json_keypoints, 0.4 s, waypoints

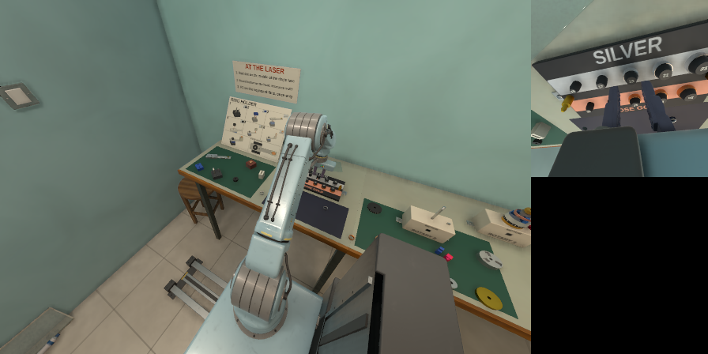R 86 -605 47, 0 1 -100, -100 1 0, 28. Base. Camera -20 112 647, 36 -64 -68, -87 -49 0
{"arm": {"points": [85.3, -606.0, 167.2, 109.6, -605.4, 47.2, 61.4, -605.1, 47.1]}, "base": [0.0, 0.0, 0.000]}

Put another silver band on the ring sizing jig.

{"arm": {"points": [190.0, -492.9, 181.7, 214.2, -492.2, 61.7, 166.0, -491.9, 61.6]}, "base": [-0.2, 0.0, 0.000]}
